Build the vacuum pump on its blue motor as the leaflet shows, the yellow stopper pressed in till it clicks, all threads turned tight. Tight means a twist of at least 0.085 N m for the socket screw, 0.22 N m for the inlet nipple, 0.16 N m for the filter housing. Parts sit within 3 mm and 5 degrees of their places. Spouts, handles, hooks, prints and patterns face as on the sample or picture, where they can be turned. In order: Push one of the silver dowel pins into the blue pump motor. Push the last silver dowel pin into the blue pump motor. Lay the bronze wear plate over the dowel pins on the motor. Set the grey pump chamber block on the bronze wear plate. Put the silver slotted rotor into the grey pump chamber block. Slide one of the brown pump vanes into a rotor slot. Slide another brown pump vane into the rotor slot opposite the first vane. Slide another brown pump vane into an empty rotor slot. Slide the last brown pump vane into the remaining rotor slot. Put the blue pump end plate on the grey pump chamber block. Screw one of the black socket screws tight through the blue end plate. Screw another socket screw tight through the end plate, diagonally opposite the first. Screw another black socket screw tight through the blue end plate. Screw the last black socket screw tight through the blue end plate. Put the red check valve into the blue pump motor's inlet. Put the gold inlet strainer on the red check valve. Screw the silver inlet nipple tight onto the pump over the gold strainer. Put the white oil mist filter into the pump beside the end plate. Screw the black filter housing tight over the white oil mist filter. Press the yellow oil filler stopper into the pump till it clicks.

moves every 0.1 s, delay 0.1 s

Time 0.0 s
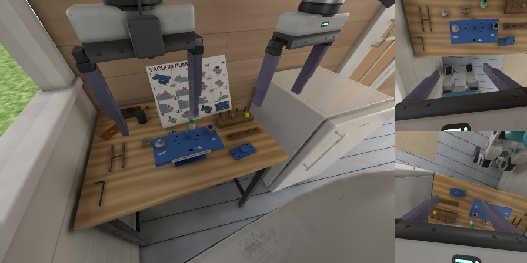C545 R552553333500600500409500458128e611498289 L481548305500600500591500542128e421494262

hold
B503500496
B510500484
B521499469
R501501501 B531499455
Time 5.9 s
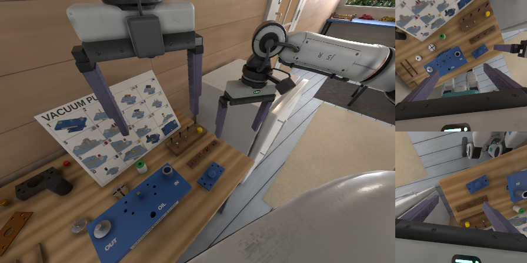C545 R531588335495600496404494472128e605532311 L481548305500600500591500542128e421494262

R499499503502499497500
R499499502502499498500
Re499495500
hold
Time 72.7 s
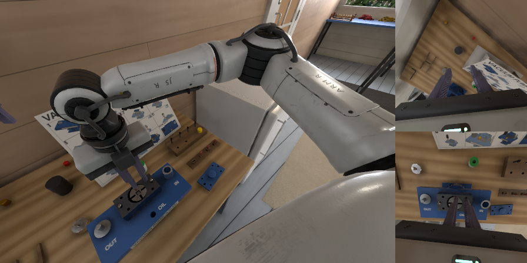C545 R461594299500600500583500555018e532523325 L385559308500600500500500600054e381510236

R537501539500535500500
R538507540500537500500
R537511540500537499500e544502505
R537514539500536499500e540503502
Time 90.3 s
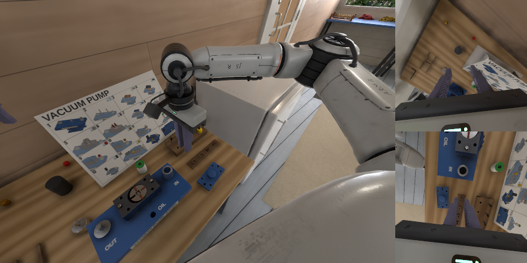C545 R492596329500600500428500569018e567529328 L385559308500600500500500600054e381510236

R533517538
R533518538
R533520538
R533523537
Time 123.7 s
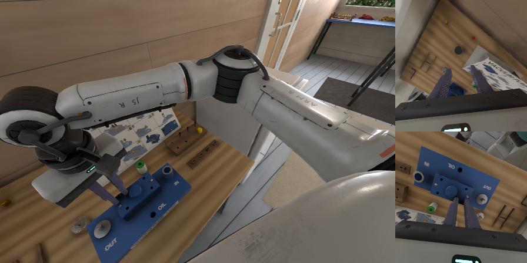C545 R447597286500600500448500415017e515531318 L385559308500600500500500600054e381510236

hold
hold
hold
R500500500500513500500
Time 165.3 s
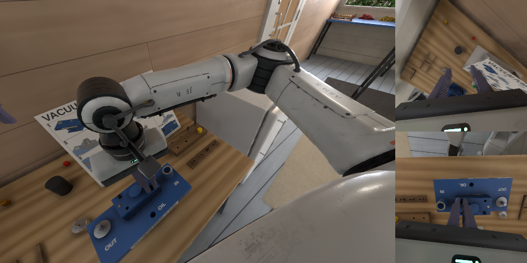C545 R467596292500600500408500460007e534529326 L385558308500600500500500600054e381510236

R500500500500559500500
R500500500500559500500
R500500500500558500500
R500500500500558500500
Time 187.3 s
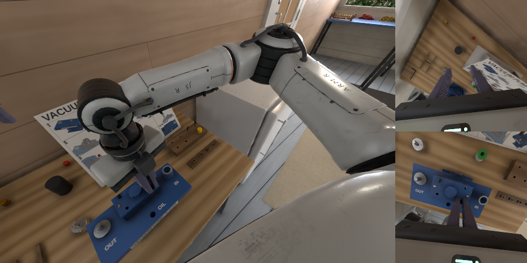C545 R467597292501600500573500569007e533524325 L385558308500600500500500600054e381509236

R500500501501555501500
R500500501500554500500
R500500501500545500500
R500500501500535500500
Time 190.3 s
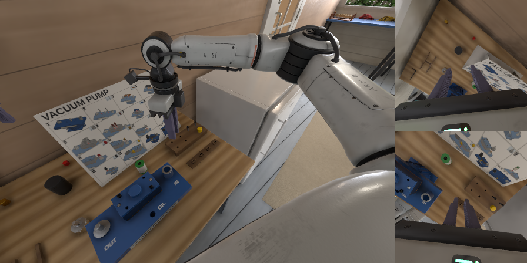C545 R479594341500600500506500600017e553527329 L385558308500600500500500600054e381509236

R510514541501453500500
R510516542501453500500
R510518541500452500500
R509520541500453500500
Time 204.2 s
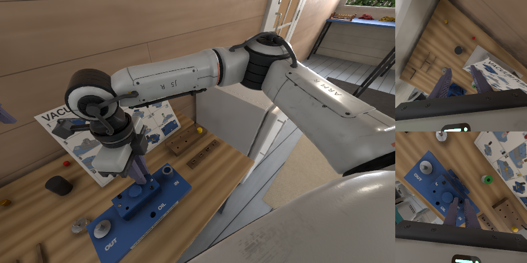C545 R459597299500600500494500600017e530527325 L385559308500600500500500600054e381510236

R501501500500442500500
R500500500500442500500
R500500500500442500500
R500500500500442500500
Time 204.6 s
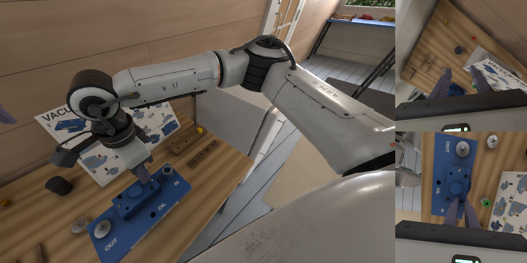C545 R459597299500600500414500551017e530529325 L385559308500600500500500600054e381510236

R500500500500442500500
R500500500500442499500
R500500500500441499500
R500500500500441500500
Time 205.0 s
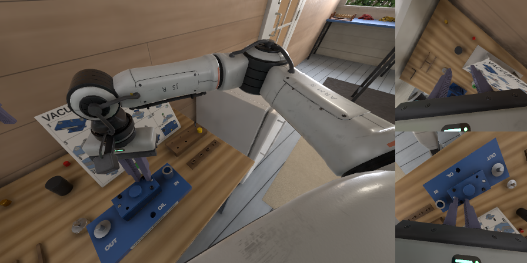C545 R460597299500600500406500467017e530531325 L385559308500600500500500600054e381510236

R500500500500442500500
R500500500500446500500
R500500500500466500500
R500500500500488500500
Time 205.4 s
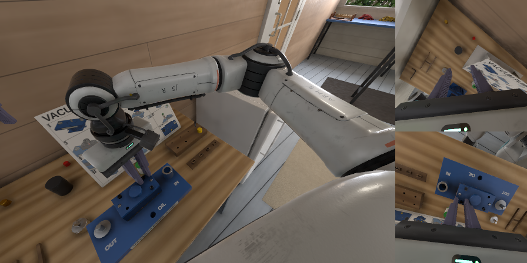C545 R459597299500600500459500409017e530532325 L385559308500600500500500600054e381510236

hold
hold
R500500500500500500482
hold
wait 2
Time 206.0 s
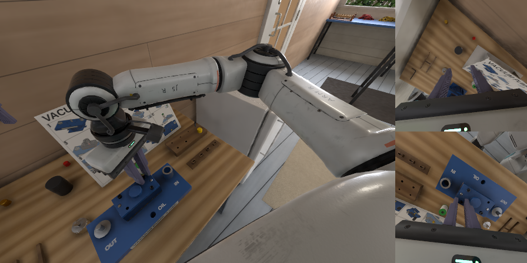C545 R459597299500600500463500407017e530532325 L385559308500600500500500600054e381510236

hold
hold
R500500500500513500500
R500500500500536500500
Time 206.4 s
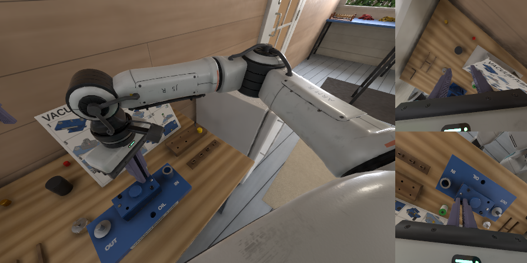C545 R459597299500600500461500408007e530532325 L385559308500600500500500600054e381510236

R500500500500553500500
R500500500500558500500e501495500
R500500500500558500500
R500500500500558500500
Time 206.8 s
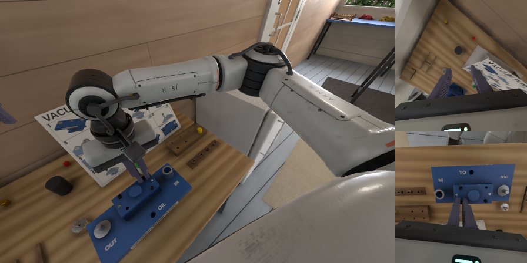C545 R459597299500600500408500461007e530530325 L385559308500600500500500600054e381510236

R500500500500558500500
R500500500500558500500
R500500500500559500500
R500500500500559500500
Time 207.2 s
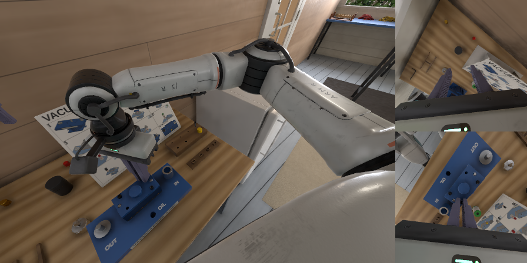C545 R459597299500600500411500545007e530529325 L385559308500600500500500600054e381510236

R500500500500558500500
R500500500500558500500e499494499
R500500500500558500500
R500500500500558500500
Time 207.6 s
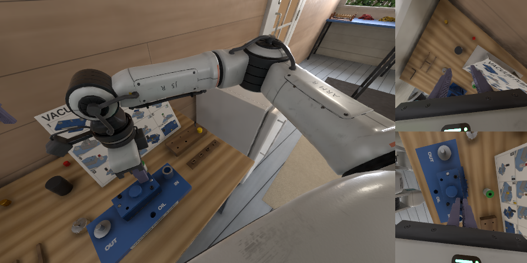C545 R459597299500600500478500597007e530527325 L385559308500600500500500600054e381510236

R500500500500558500500
R500500500500559500500
R500500500500559500500
R500500500500558500500
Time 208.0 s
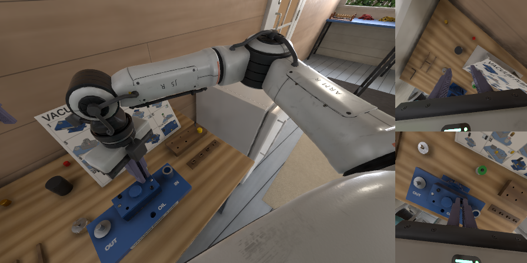C545 R459597299500600500561500580007e530526325 L385559308500600500500500600054e381510236

R500500500500558500500e499490498
R500500500500558500500
R500500500500558500500
R500500500500559500500
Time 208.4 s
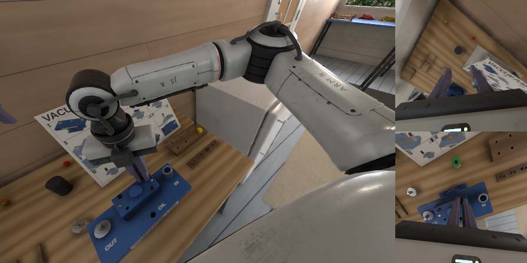C545 R459597299500600500599500516007e530523324 L385559308500600500500500600054e381510236

R500500500500559500500
R500500500500558500500
R500500500500545500500
R500500500500522500500
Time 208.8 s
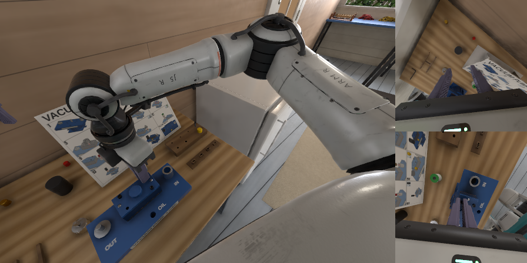C545 R459597299500600500575500434007e530520323 L385559308500600500500500600054e381510236

hold
hold
R500500500500500500510
hold
hold
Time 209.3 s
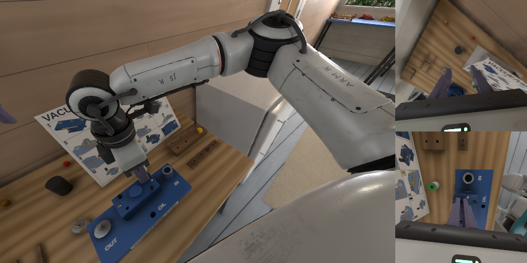C545 R459597299500600500561500421007e530520323 L385559308500600500500500600054e381510236

hold
R500500500500496500500
R500500500500476500500
R500500500500454500500
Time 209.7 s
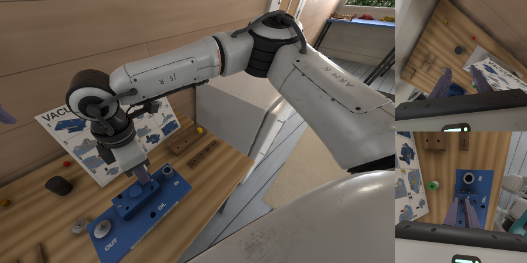C545 R459597299500600500572500431017e530520323 L385559308500600500500500600054e381510236

R500500500500444500500
R500500501500442500500
R500500500500441500500
R500500500500442500500
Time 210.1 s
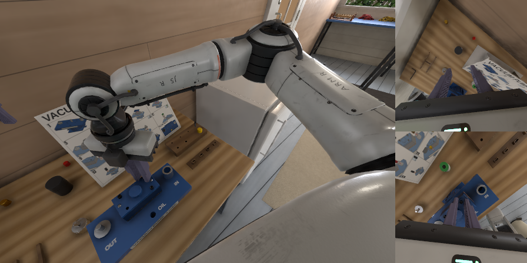C545 R459597299500600500600500510017e530524324 L385559308500600500500500600054e381510236

R500500500500442500500
R500500500500442500500
R500500500500442500500
R500500500500442500500
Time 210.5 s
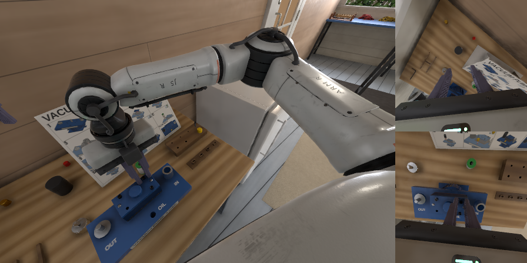C545 R459597299500600500557500582017e530526324 L385559308500600500500500600054e381510236

R500500500500441500500
R500500500500441500500
R500500500500442500500
R500500500500442500500
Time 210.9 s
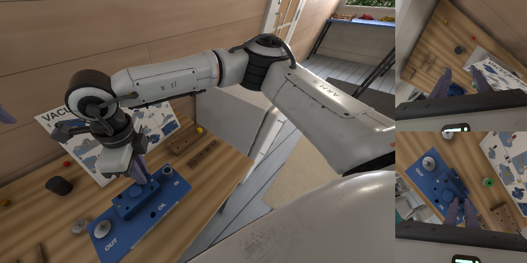C545 R459597299500600500473500596017e530528325 L385559308500600500500500600054e381510236

R500500500500442500500e500500500
R500500500500442500500
R500500500500442500500
R500500500499442500500
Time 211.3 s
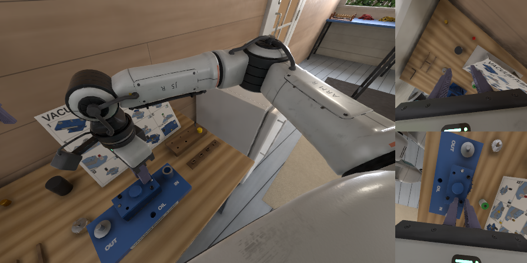C545 R459597299500600500414500551017e530529325 L385559308500600500500500600054e381510236

R500500500500441499500
R500500500500441500500
R500500500500442500500
R500500501500442500500
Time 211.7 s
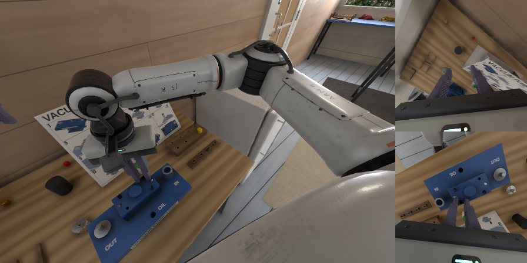C545 R459597299500600500410500457017e530531325 L385559308500600500500500600054e381510236

R500500500500442500500
R500500500500446500500
R500500500500466500500
R500500500500488500500
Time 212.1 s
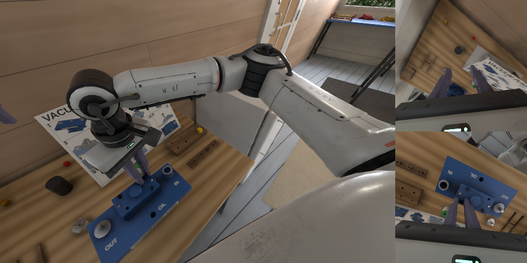C545 R459597299500600500461500408017e530532325 L385559308500600500500500600054e381510236

hold
hold
R500500500500500500483
hold
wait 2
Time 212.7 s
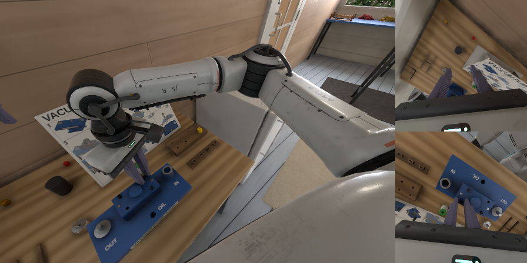C545 R459597299500600500462500407009e530532325 L385559308500600500500500600054e381510236

hold
hold
R500500500501513500500
R500500500501536500500
R500500500500552500500
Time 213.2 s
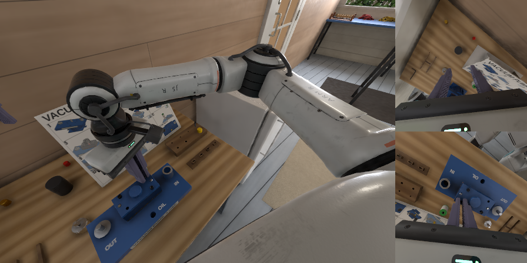C545 R459597299500600500449500414007e530532325 L385559308500600500500500600054e381510236

R500500500500557500500
R500500500500558500500e501495500
R500500500500559500500
R500500500500559500500
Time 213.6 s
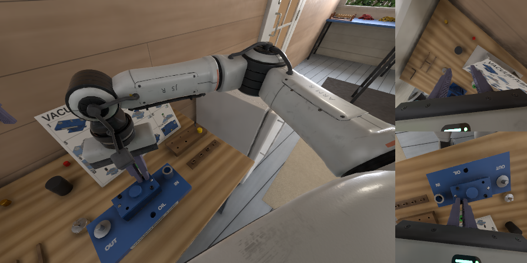C545 R459597299500600500402500482007e530530325 L385559308500600500500500600054e381510236

R500500500500558500500
R499500500500558501500
R499500500500558501500
R499500500500558500500
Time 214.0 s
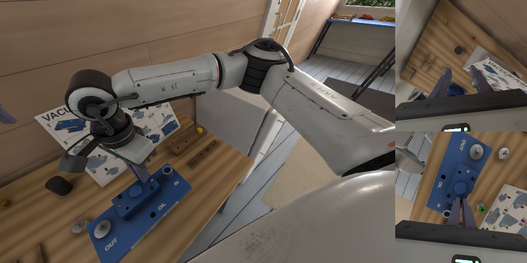C545 R459597299500600500423500564007e530529325 L385559308500600500500500600054e381510236

R499500500500558500500e499494499
R499500500500559501500
R499500500501559501500
R499500500501558500500
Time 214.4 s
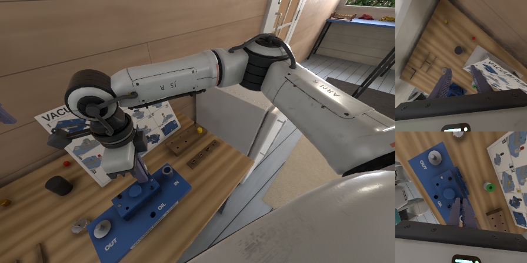C545 R459597299500600500500500600007e530527325 L385559308500600500500500600054e381510236

R499500500500558500500
R499500501500558501500
R499500501501558501500
R499500501501559500500e500493499
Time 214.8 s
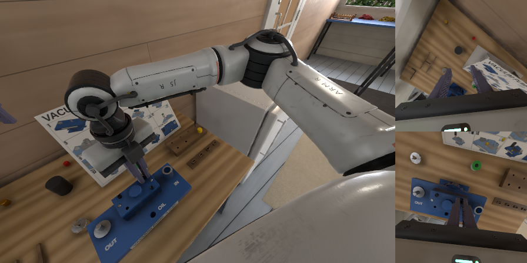C545 R459597299500600500576500565007e530526324 L385559308500600500500500600054e381510236

R499500501500559500500
R499500501500558500500
R500500501501558500500
R500500501501558500500
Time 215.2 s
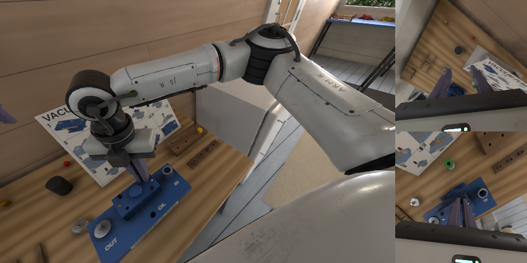C545 R459597299500600500600500494007e530524324 L385559309500600500500500600054e381510236

R500500501500558500500e500490498
R500500501500546500500
R500500501501523500500
hold
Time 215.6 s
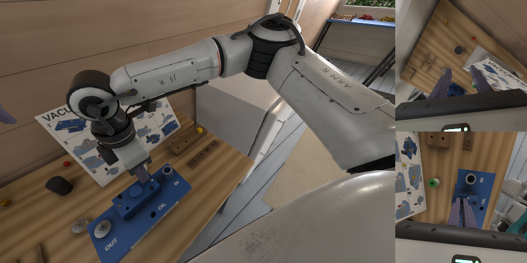C545 R459597299500600500562500422007e530520323 L385559308500600500500500600054e381510236

hold
R500500501500499500510
hold
R500500501500500500500
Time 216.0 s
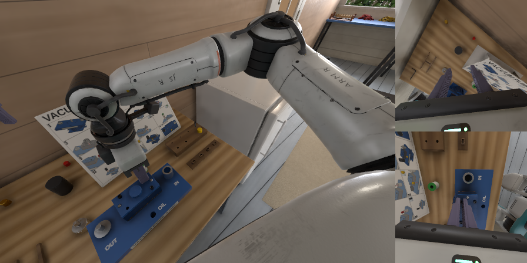C545 R459597299500600500561500421007e530520323 L385559308500600500500500600054e381510236

hold
hold
R500500499
R500500499500496500500
R500500499500476500500
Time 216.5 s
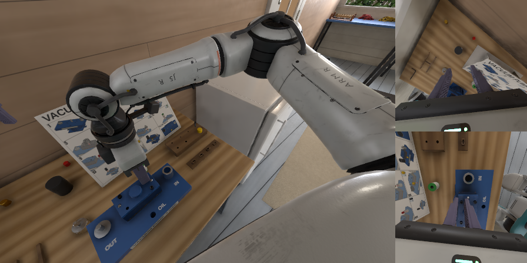C545 R459597299500600500561500421017e530520323 L385559308500600500500500600054e381510236

R500500500500454500500
R500500500500444500500
R500500500500442500500
R500500500500442500500
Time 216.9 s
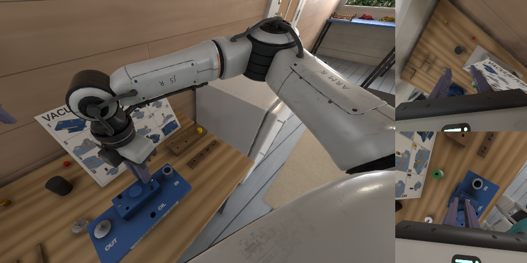C545 R459597299500600500597500476017e530523324 L385559308500600500500500600054e381510236

R500500500500442500500
R500500500500442500500
R500501500500442500500
R500501500500442500500
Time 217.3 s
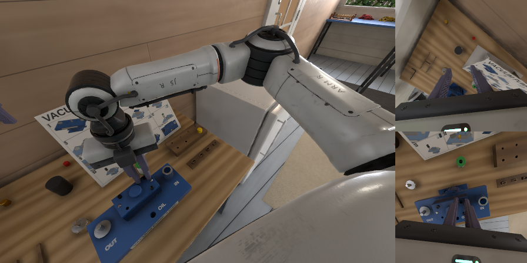C545 R459597299500600500587500550017e530525324 L385559308500600500500500600054e381510236

R500500500500442500500
R500500500500442500500
R500500500500442500500
R500500500500442500500
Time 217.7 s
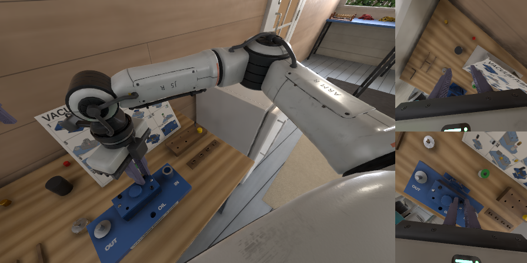C545 R459597299500600500507500600017e530528325 L385559308500600500500500600054e381510236

R500500500500442500500
R500500500500443500500
R500500500500443500500
R500500500500442500500
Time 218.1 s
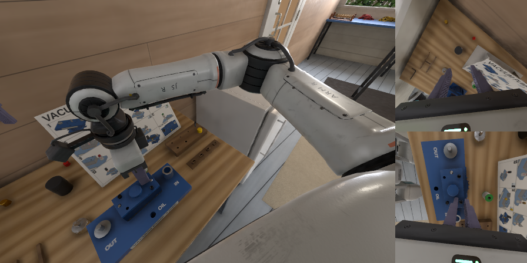C545 R459597299500600500429500570017e530530325 L385559308500600500500500600054e381510236

R500500500500442500500
R500500500500442500500
R500500500500442499500
R500500500500442499500
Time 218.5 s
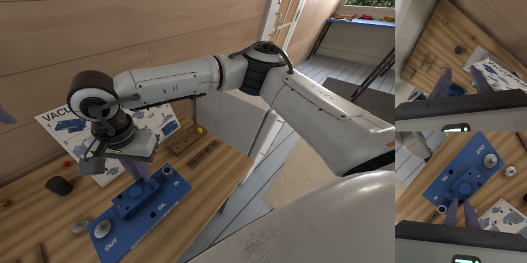C545 R459597299500600500400500491017e530531325 L385559308500600500500500600054e381510236

R500500500500442500500
R500500500500442500500e500500500
R500500500500446500500
R500500500500466500500
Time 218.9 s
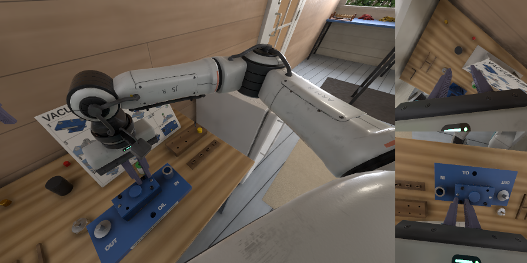C545 R459597299500600500442500418017e530532325 L385559308500600500500500600054e380510236

R500500500500488500500
R500500500
hold
R500500500500500500483
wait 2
